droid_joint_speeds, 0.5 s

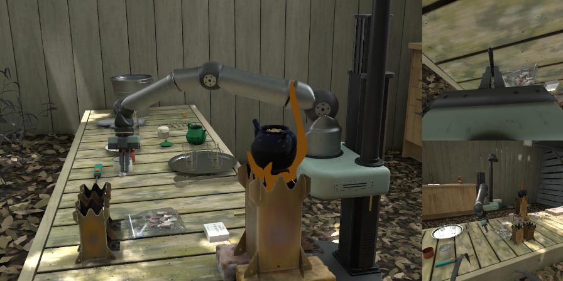R joints 16 69 -12 49 31 70 66, 710 -186 124, 5 30 -95, -99 17 0, 6. Torso joints 308. Base. Camera 662 1427 679, -16 -95 -28, -98 17 -2

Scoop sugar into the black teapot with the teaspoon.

[0.00, 0.00, 0.00, 0.00, 0.00, 0.00, 0.00, 1.00, 0.000, -0.002, 0.095, 0.001]
